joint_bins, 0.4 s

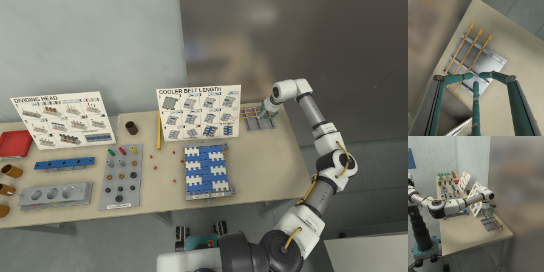R joints 79 55 -71 66 -102 82 5, 686 -406 71, 23 1 -97, -97 -8 -23, 17, tips 0 -15 200, 13 7 199, -13 7 199. Torso joints 365. Base. Head -6 60. Camera 69 -17 993, 49 -5 -87, -10 -99 -1

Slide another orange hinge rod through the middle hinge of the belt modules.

127 123 130 112 128 121 122 24 128 128 128 128 128 128 128 128 128 128 128 128 128 128 128
